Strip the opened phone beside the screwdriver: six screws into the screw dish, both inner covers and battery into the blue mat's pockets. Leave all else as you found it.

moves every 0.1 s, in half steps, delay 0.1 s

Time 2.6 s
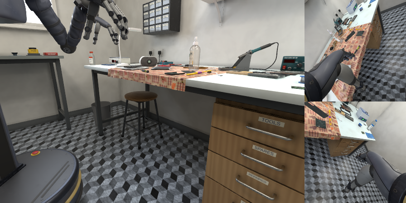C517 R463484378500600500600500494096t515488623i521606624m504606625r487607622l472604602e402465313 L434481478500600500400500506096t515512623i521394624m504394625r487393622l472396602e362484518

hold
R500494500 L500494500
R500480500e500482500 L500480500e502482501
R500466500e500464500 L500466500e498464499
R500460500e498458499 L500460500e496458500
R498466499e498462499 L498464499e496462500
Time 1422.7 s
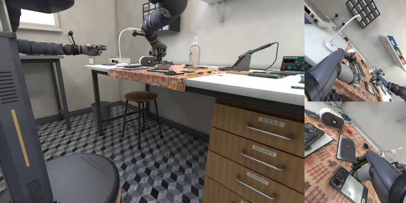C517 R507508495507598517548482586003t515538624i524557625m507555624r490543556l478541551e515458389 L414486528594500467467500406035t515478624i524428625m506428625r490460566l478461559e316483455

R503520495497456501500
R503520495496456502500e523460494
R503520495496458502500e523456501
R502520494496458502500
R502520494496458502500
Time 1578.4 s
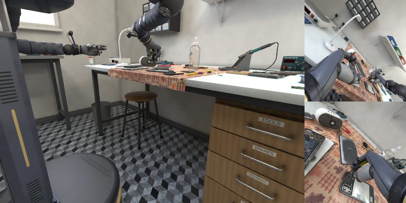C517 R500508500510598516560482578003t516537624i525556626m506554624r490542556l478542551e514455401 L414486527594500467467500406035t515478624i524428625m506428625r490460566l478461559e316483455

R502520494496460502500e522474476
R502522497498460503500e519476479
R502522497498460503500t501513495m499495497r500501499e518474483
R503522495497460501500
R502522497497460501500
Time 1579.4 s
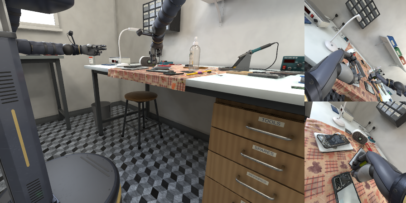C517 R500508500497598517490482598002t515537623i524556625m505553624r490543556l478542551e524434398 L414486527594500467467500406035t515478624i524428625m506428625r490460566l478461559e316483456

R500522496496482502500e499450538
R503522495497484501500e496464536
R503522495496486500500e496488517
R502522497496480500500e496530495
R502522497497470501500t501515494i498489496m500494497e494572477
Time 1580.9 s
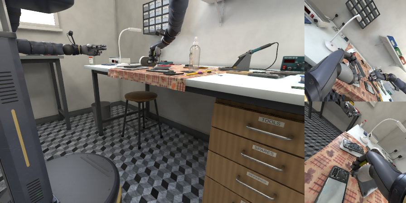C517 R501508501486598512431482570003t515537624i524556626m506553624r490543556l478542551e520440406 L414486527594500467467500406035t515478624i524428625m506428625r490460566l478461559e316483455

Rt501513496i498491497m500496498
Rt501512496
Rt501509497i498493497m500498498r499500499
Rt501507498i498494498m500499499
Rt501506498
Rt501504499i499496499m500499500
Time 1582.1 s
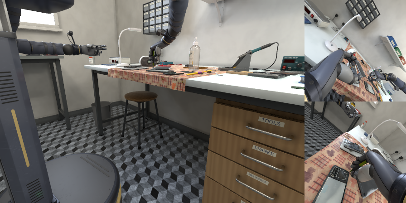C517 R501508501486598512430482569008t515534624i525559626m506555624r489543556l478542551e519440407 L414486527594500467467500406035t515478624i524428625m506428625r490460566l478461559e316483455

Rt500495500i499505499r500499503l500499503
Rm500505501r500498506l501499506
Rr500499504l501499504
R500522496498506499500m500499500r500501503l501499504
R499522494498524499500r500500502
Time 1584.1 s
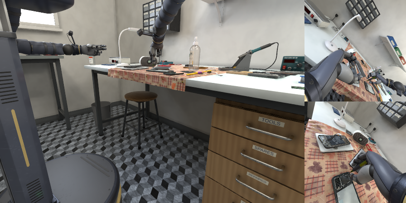C517 R500508500496598518492482598023t515528624i524566625m506566625r490540566l479539559e525432398 L414486527594500467467500406035t515478624i524428625m506428625r490460566l478461559e316483455

R500524496496536500500
R499524497497562501500
R499522497497580501500e461580508
R499522497497586501500e458568532
R499522502498584499500e451560550
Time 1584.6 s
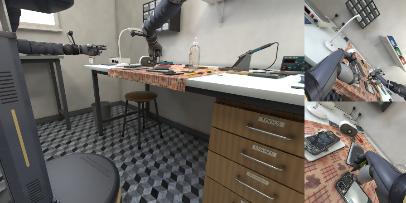C517 R500508500504598517535482592023t515528624i524566625m506566625r490540566l479539559e519448396 L414486527594500467467500406035t515478624i524428625m506428625r490460566l478461559e316483455

R497522501497584501500e446554562
R497522501497584501500e438546570
R497522501497584501500e432540575
R498522499497572501500
R498522499496556500500
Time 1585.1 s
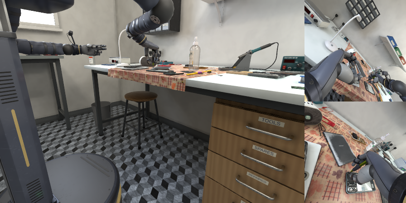C517 R500508501515598511590482540023t515528624i524566625m506566625r490540566l479539559e505460413 L414486527594500467467500406035t515478624i524428625m506428625r490460566l478461559e316483455

R501522498496536500500
hold
hold
hold
hold
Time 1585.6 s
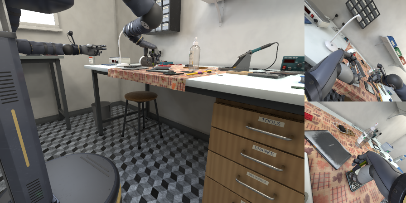C517 R500508501518598505597482513023t515528624i524566625m506566625r490540566l479539559e498462421 L414486527594500467467500406035t515478624i524428625m506428625r490460566l478461559e316483456

hold
hold
hold
hold
hold
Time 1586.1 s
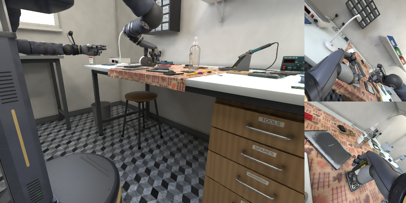C517 R500508501518598505597482513023t515528624i524566625m506566625r490540566l479539559e498462421 L414486527594500467467500406035t515478624i524428625m506428625r490460566l478461559e316483456

hold
hold
hold
hold
hold
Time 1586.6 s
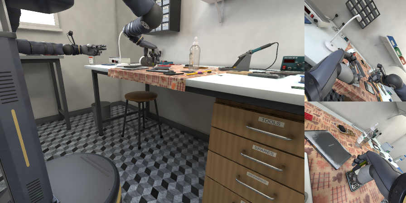C517 R500508501518598505597482513023t515528624i524566625m506566625r490540566l479539559e498462421 L414486527594500467467500406035t515478624i524428625m506428625r490460566l478461559e316483456

hold
Rt500501500i500499500m500499500
Rt500504500i500495500m500495500
hold
Rt500504500i500495500m500495500
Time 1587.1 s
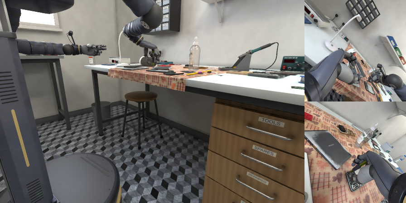C517 R500508501518598505597481513020t515529624i524565625m506564625r490540566l479539559e498462421 L414486527594500467467500406035t515478624i524428625m506428625r490460566l478461559e316483456

Rt500504500i500495500m500495500
Ri500495500m500495500
Rt500504500i500496500
Rt500504500
Rt501503499i499498499m500498499
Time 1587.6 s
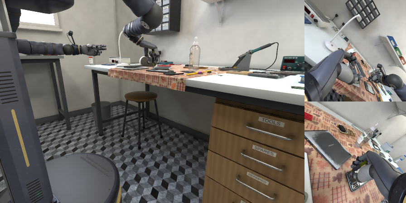C517 R500508501518598505597481513008t515534624i524557626m506557625r490540566l479539559e498462421 L414486527594500467467500406035t515478624i524428625m506428625r490460566l478461559e316483456

Rt502510497i498494498m500495498r500500498l500500498
Rt503517493i498491496m500492495r500500497
R502522497498498503500t503518493m500492496l501500497
R502522497498492503500t503518493i498490496m499491496r500500497
R503520495499486502500r500500497l501501498
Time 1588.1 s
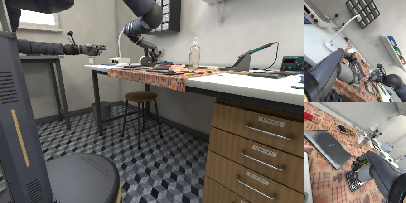C517 R499508501517598506597482514003t514537624i524556625m507555624r490540563l479539557e498462420 L414486527594500467467500406035t515478624i524428625m506428625r490460566l478461559e316483456

R502520497497482501500l500500498
R502522497497478501500m500494497r500500497l500500498
R502522497497476501500
R502520497498472503500r500501497l500501498
R502520497498466503500e529488466
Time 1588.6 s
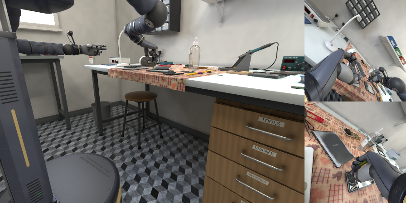C517 R499508501517598508593481531002t515537623i524556625m506552624r490540560l479539554e502461415 L414486527594500467467500406035t515478624i524428625m506428625r490460566l478461559e316483456

R502522497497462501500
R502522497497460501500r500501498l500501498
R503520495499460502500
R503522495499460502500
R502522497496460502500t502516494i498490497r499501499l500501500
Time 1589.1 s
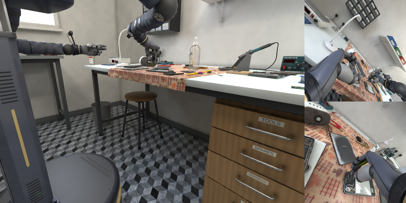C517 R500508500513598513577481561002t515537623i524556625m506552624r490542557l478541551e510457406 L414486527594500467467500406035t515478624i524428625m506428625r490460566l478461559e316483455

R502520497496460502500e524480470
R502522497499460502500e523478472
R502522497499460502500t502514495i497492497m500496498r500501500
R502522497496460502500t502513495m500497498
R502522497496460502500t502512496i498493497
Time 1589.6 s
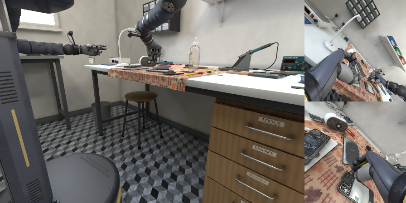C517 R500508500508598517549481585002t514537623i524556626m506552624r490542556l478542551e517451398 L414486527594500467467500406035t515478624i524428625m506428625r490460566l478461559e316483455

R502522497499462502500
R502522497499462502500t502513496
R502522497496460502500t502514495i498492497m500496498
R502522497496460502500
R501522498496460502500e515448521
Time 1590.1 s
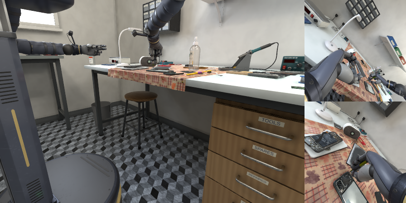C517 R500508500501598518514482597002t514537624i524556625m506552624r490543556l478542551e522443395 L414486527594500467467500406035t515478624i524428625m506428625r490460566l478461559e316483455

R499522497497460501500e514436530
R499522497497468501500e508442536
R500522496496478502500e502454534
R498522496496482502500e498458532
R499522497497486501500e496462533
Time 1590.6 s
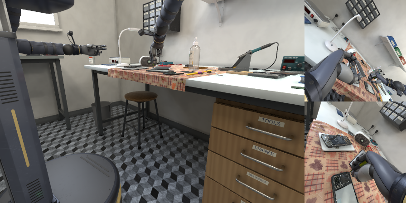C517 R500508500496598517483482597002t514537624i524556625m506552624r490543556l478542551e525427402 L414486527594500467467500406035t515478624i524428625m506428625r490460566l478461559e316483455

R502522497497488501500e494480527
R502522497497486501500e497510505
R499522497497478501500e497554482
R499522497497470501500e493580470
R502522497497466501500
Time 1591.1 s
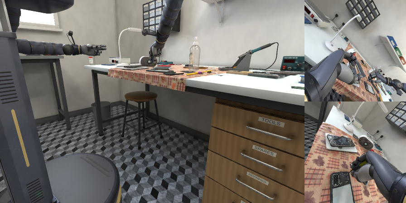C517 R501508501493598517469482593002t514537624i524556625m506552623r490543556l478542551e525425404 L414486527594500467467500406035t515478624i524428625m506428625r490460566l478461559e316483455

R502522497497464501500
R500522496497466501500
R499522497499468502500
R501522498499472502500
R500522496497476501500
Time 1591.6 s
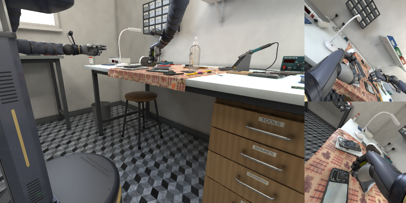C517 R501508501488598514442482579002t514537624i524556625m506552624r490543556l478542551e522438403 L414486528594500467467500406035t515478624i524428625m506428625r490460566l478461559e316483455

R499522497496482500500
R499522497497486501500
R500522496497490501500t502515495i498491497m500495498
hold
R498522496498498499500
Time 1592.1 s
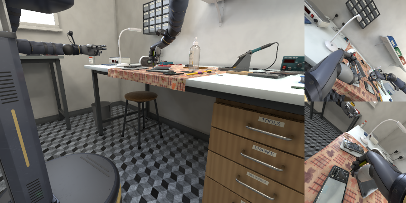C517 R501508501486598512430482569002t514537624i524556625m506552624r490543556l478542551e520440407 L414486527594500467467500406035t515478624i524428625m506428625r490460566l478461559e316483455

hold
Rt502512496i498492497m500496498
Rt502511497i498493498m500497499
Rt502509497i498494498m500498499
Rt501505499i499497499m500499500
Rt500500499i500500499m500500499
Rt500499500i500502500m500501500
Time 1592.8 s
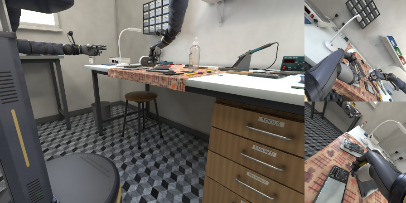C517 R501508501486598512430482569003t514536624i525556626m506552624r490543556l478542551e520440407 L414486527594500467467500406035t515478624i524428625m506428625r490460566l478461559e316483455

Rt500498500i500503500m500503500
Rt500497500i500504500m500504500
Rt500492500i500508500m500512501r500499502l500499502
Rt501493500i499507500m500513501r500497504l500499503
Rt501496500i499504500r500498506l501498505
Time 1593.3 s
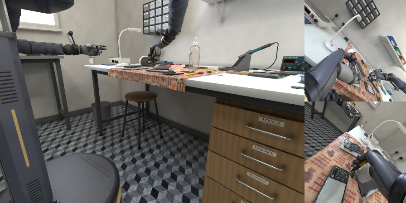C517 R501508501486598512430482569017t514530624i525563626m506561624r490542557l478541552e520440407 L414486527594500467467500406035t515478624i524428625m506428625r490460566l478461559e316483455

Rm500503500r500499504l501499503
Rl500500502
R500522496497512501500r500500502l500500502
R500522496497530501500r500500502
R499522494497540498500r500500502e516484472
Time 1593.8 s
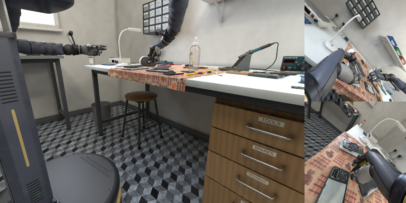C517 R501508501487598513435482574023t515528624i524566626m506567625r490540563l478540557e520440406 L414486528594500467467500406035t515478624i524428625m506428625r490460566l478461559e316483455

R499522494497542498500r500500502l500500501e516472479
R499522494497544501500r500500502l500500501e514464493
R498522496497544501500
R498524496498534499500
R498524496498522499500l501499501e498446532
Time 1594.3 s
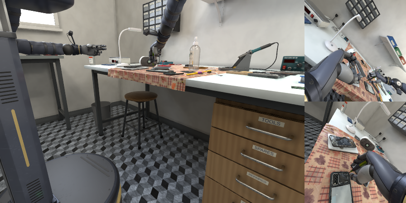C517 R501508501493598516469482593023t515528624i524566626m506567625r490540566l478540558e525428403 L414486527594500467467500406035t515478624i524428625m506428625r490460566l478461559e316483455

R495522492496514502500e498468522
R493524488495510504500e499508502
R500524493497512501500e502534478
R503522495498514499500e501546472
R505522496497516501500
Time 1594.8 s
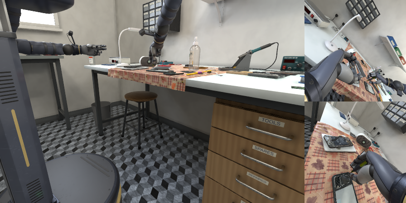C517 R500508500495598518481481596023t515528624i524566626m506567625r490540566l479539559e525423404 L414486527594500467467500406035t515478624i524428625m506428625r490460566l478461559e316483456

R502522497497516501500
R502522497497514501500
R502522497497514501500
R502522497497514501500
R502522497496516500500
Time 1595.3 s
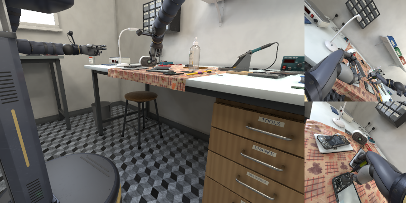C517 R500508501497598519495481598023t515528624i524566626m506567625r490540566l479539559e525433398 L414486527594500467467500406035t515478624i524428625m506428625r490460566l478461559e316483455

R499524494496538500500
R498524496497566501500
R500522496497582501500e461582508
R499522497497584501500e457566534
R499522502498584499500e450560551
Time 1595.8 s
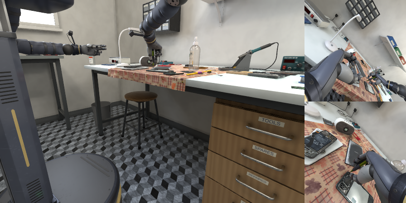C517 R500508500506598517544482588023t515528624i524566626m506567625r490540566l479539559e519448397 L414486527594500467467500406035t515478624i524428625m506428625r490460566l478461559e316483455

R499522502498584499500e444554564
R497522501497584501500e437546571
R497522501497584501500e431538574
R497522501497572501500e436528566
R498522499497554501500
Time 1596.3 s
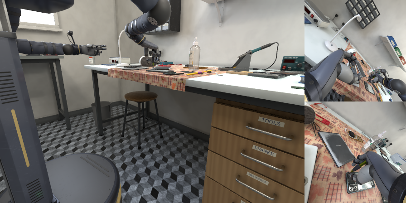C517 R499508501516598509593482532023t515528624i524566626m506567625r490540566l479539559e505460414 L414486527594500467467500406035t515478624i524428625m506428625r490460566l478461559e316483455

R501522498497532501500
hold
R502522497496504502500
hold
hold
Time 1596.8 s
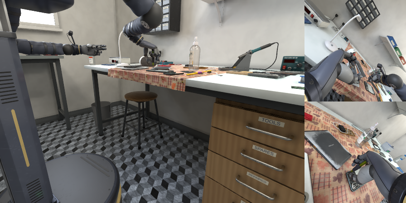C517 R499508501517598506598482513023t515528624i524566626m506567625r490540566l479539559e498462421 L414486527594500467467500406035t515478624i524428625m506428625r490460566l478461559e316483455

hold
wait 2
Rt500504501i500494500m500496501
hold
Rt500504500i500494500m500496500
Rt500506500i500494500m500494500
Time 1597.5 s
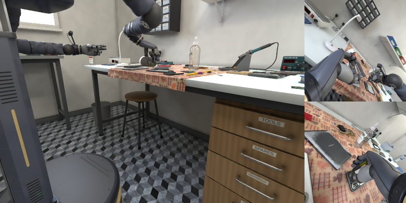C517 R499508501518598505598482513016t515531625i524561626m506563626r490540566l479539559e498462421 L414486527594500467467500406035t515478624i524428625m506428625r490460566l478461559e316483455

Rt500506500m500494500
Rt500505500m500495500
Rt500504499i499497499m500499499
Rt501510495i499494497m500497497r500500498l500500498
R500522496497496501500t501513495i498492497m500495497r500500497
R502522497497492501500l501500497
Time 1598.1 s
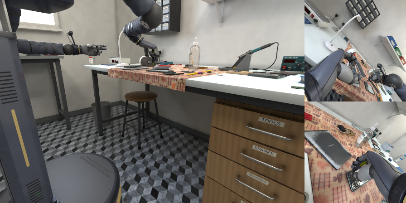C517 R499508501517598505598482513006t515536625i524556626m506558625r490540565l479539559e498462421 L414486527594500467467500406035t515478624i524428625m506428625r490460566l478461559e316483455

R503522495496488502500t502516494i498491497m500494497r500500497
R503522495498484503500t502517493i498491496r500500497l501501498
R503522495499480502500t502519493i498490496m500493497l500500498
R503522495497474501500r500500497l500500498
R503522495497470501500m499493497l500500498
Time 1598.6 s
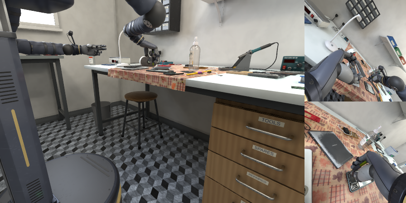C517 R499508501517598508595482525003t515537624i524555625m506557624r490540561l479540555e501461417 L414486527594500467467500406035t515478624i524428625m506428625r490460566l478461559e316483455

R503522495497468501500
R503522495497464501500r500501498l500501498e529488466
R504522493496462502500
R506522494496460502500
R505522496497460501500r500501498l500501499
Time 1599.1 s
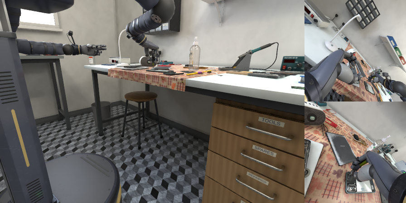C517 R499508501514598512582482554002t515538624i524555625m505556624r490541558l479540552e509458409 L414486527594500467467500406035t515478624i524428625m506428625r490460566l478461559e316483455

R505522496497460501500
R505522496499460502500
R505522496499460502500t502517493r499502499e525478469
R505522496497462501500
R505522496497462501500
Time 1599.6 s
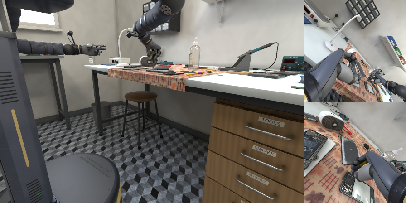C517 R499508500509598517556481581002t515538624i524555625m505556624r490542556l478541551e516452400 L414486527594500467467500406035t515478624i524428625m506428625r490460566l478461559e316483455

R505522496497460501500
R505522496497460501500
R505522496496460502500
R505522496496460502500
R504522498497460501500
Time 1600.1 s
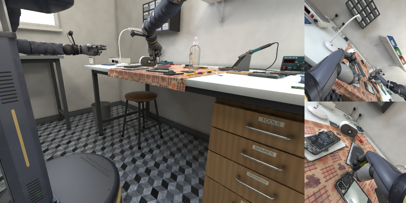C517 R500508500503598518523482596002t515538624i524555625m505556624r490543556l478541551e521445395 L414486527594500467467500406035t515478624i524428625m506428625r490460566l478461559e316483455

R504522498497460501500e515452514
R502522497498460503500e514438530
R502522497498466503500
R504522498497478501500
R497524498497482501500
